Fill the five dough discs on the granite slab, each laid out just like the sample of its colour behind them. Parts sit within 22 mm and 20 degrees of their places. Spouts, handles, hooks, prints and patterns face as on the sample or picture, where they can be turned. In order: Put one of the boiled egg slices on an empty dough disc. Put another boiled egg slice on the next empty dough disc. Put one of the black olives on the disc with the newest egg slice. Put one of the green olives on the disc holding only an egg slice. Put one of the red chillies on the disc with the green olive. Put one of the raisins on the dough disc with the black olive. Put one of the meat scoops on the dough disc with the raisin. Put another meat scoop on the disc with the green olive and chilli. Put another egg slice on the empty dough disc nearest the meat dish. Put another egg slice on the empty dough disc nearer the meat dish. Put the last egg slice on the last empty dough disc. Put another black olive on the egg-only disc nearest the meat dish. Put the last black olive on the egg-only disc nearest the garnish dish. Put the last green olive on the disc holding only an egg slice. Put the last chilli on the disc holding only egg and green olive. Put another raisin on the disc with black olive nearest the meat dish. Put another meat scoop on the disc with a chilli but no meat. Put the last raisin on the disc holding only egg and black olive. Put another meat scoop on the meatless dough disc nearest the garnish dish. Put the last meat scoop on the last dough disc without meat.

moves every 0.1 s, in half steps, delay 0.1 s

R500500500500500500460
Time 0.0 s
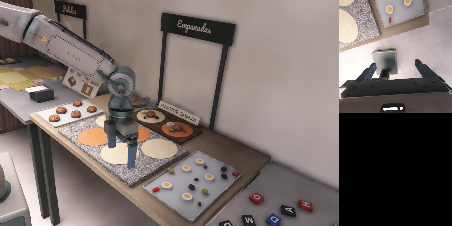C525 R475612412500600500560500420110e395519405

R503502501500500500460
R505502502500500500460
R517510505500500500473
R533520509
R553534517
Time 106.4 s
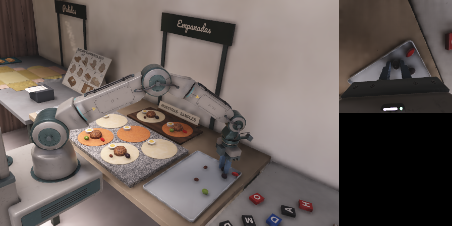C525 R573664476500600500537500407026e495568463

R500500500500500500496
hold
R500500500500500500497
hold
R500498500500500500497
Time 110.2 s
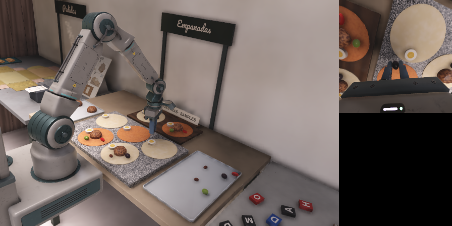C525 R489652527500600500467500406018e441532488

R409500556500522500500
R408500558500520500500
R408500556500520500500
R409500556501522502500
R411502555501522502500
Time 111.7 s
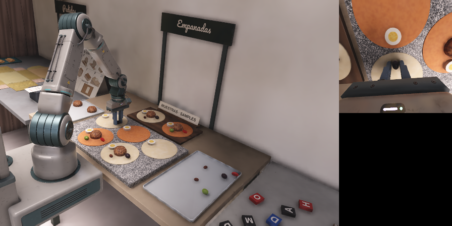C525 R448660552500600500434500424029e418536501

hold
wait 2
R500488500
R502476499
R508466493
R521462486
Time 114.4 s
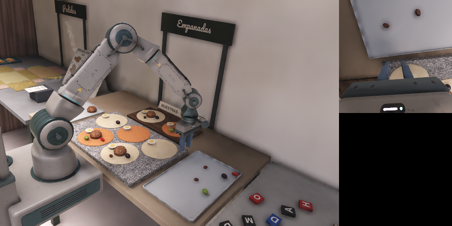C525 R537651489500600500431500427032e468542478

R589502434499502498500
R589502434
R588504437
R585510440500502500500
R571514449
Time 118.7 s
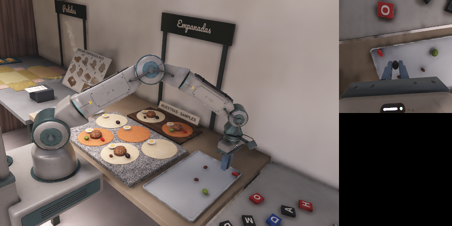C525 R569652465500600500430500429018e489559467

R432494535500496500500
R416496545
R407498550500498500500
R403498550500496500500
R403500550
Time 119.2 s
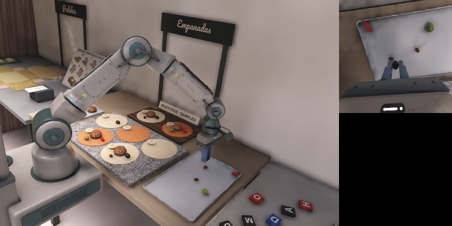C525 R547652477501600500432500427018e474545473

R404500551500498500500
R404498551500496500500
R405500549
R414506544501498502500
R427516539501498502500
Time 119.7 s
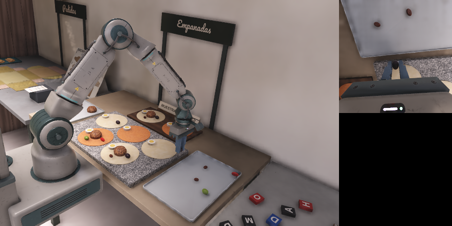C525 R521652490501600500434501425018e458535477

R448524527
R467530516498498501500
R486526507
R495518504
R500510500
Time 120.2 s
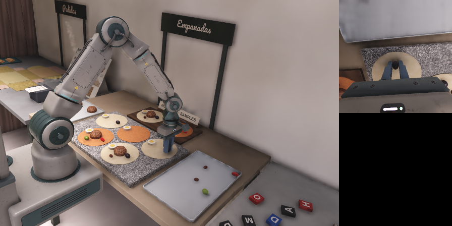C525 R513659494500600500435500424018e456535480

R500506500503500501511
R500502500
R500500500500500500500
hold
R500500500
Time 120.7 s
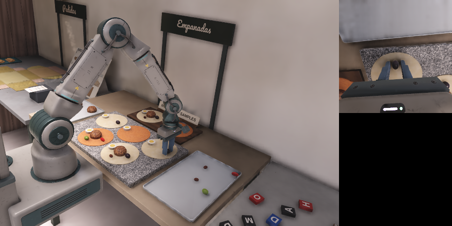C525 R513659494500600500435500424029e457536480

hold
hold
R500488500
R501476497
R506466492
R512464481500502500500
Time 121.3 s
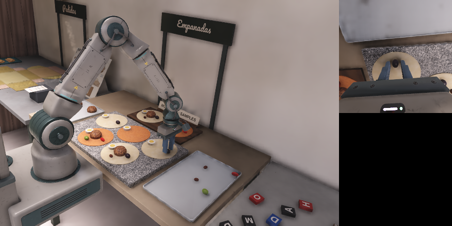C525 R514655493500600500435500424029e455534478

R526472461
R539486442500504500503
R550496425500504500500
R556500412500504500500
R558500407500506500500
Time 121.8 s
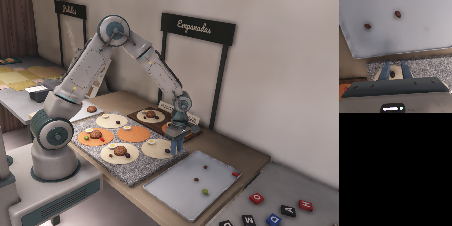C525 R525651477500600500433500426029e460534472

R560500406500506500500
R560500406500504500500
R560502406500504500500
R559506409500504500500
R554508415500506500500
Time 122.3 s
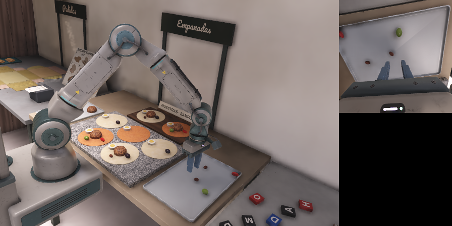C525 R541652452500600501429500429032e473540462

R545512429
R536512445499504498500
R522508467
R511504483
hold
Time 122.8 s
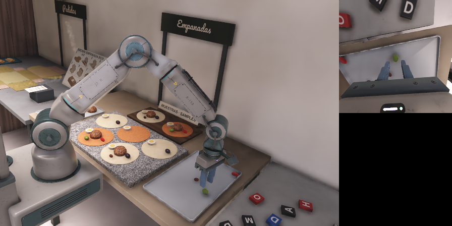C525 R549654439500600501427500431032e480545456

hold
hold
R500508500
R500518500
R500528500
R500532500500500500497
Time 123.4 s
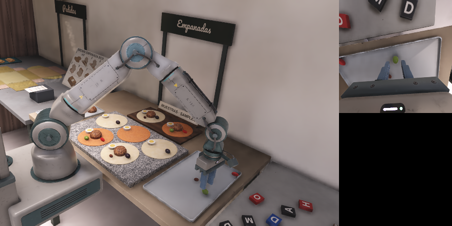C525 R549657439500600500427500431032e481546456

R500532500500500500496
R498528501
R498518501500500500497
R500510500
hold
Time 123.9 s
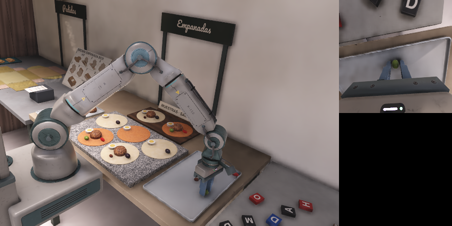C525 R549664439500600500427500431025e484549456

hold
R500500500500500500497
hold
R500500500500500500497
hold
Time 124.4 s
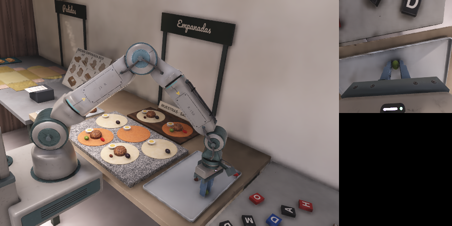C525 R549664439500600500427500431020e484550456

R498498501500500500497
hold
hold
R500494500
R500484500
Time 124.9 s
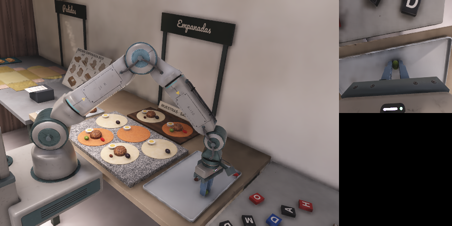C525 R549663439500600500427500431018e484549456

R500468500
R500458500
R502460499
R500472500
R500486500
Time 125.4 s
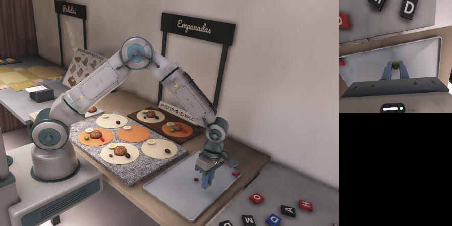C525 R549655439500600500427500431018e480545456

R500494500
hold
hold
R497496503
R491490510
R476488523
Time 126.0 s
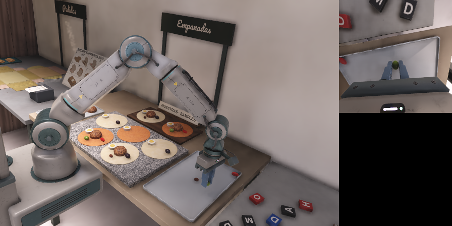C525 R549653439500600500427500431018e479544457

R459490540500498500500
R442494557500496500500
R427498571
R421500577498498501500
R420500580498496501500
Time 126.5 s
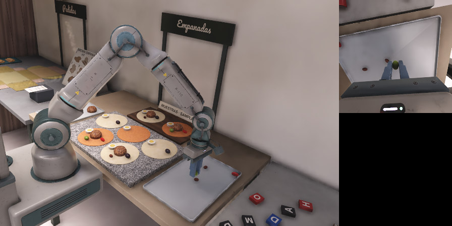C525 R534652453500600500428500430018e467536463

R418498580500496500500
R418498578
R418500578501496502500
R420500580
R420500580500496500500
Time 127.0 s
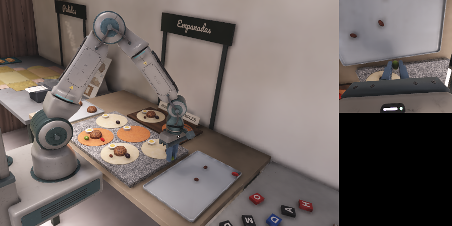C525 R512652474500600500431500428018e451529470

R420498580
R418500578500496500500
R420500580
R420500580501498502500
R420500580501496502500
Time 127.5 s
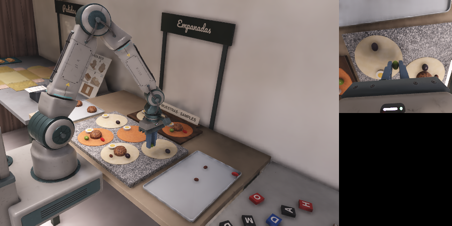C525 R490652496501600500433500426018e438525475

R419500578
R419500578500496500500
R426504573
R436512563
R453524547503498501500
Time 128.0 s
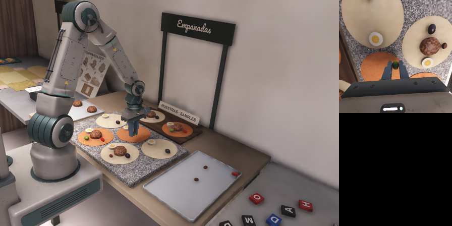C525 R469652516500600499435500424018e428525481

R470532530
R486528514500498500500
R495520504
R498510501
R500506500500500500511
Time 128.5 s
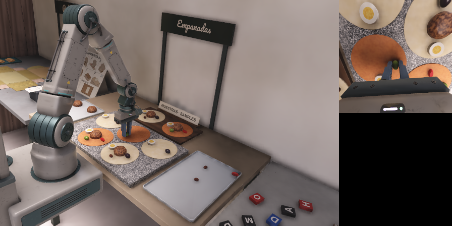C525 R463659522500600500436500423018e428528487

hold
hold
hold
hold
hold
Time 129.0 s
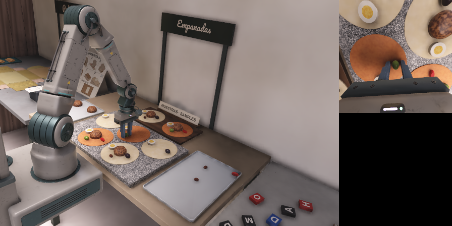C525 R463659522500600500436500423029e429529487

R502488499
R504476499
R511466494500498500500
R522462490
R546472479500496500500
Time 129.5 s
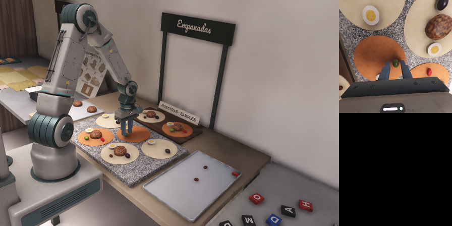C525 R465654521500600500437500423029e427526482

R568486469500492500494
R588496462501492502500
R599500456501492502500
R602502453500492500500
R602502453499492498500
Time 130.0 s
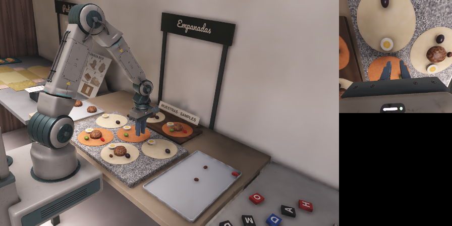C525 R486651512499600500442500419023e439528480

R605500454499494498500
R605500454500494500500
R605500454500492500500
R603500455500492500500
R603500455500492500500
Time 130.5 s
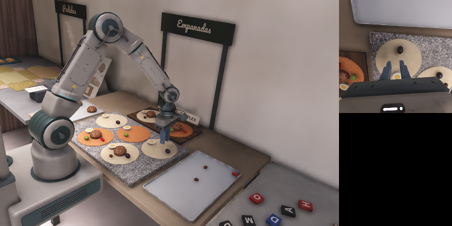C525 R515651499500600500448500415023e455534479

R605502454500492500500
R604502452501492497500
R604500452501494497500
R603500455500494500500
R603502455500492500500
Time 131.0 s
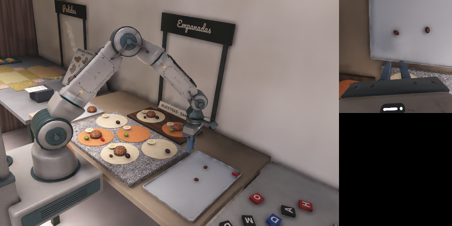C525 R543651487500600500454500411023e473545475

R605502454500492500500
R604500452499492498500
R601504455499492498500
R596510459501492497500
R583514464502494499500
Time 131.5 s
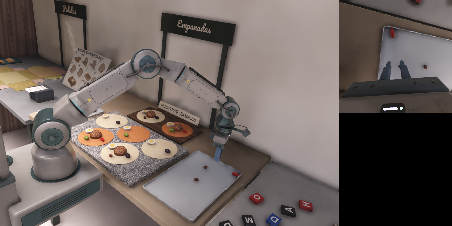C525 R570652475500600500461500408023e491563467

R564514471500494500500
R539508484
R519502493
R508500497
hold
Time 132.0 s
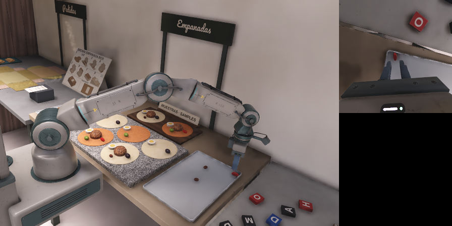C525 R583654469500600500464500407023e498574463

hold
hold
R500508500
R500518500
R500528500
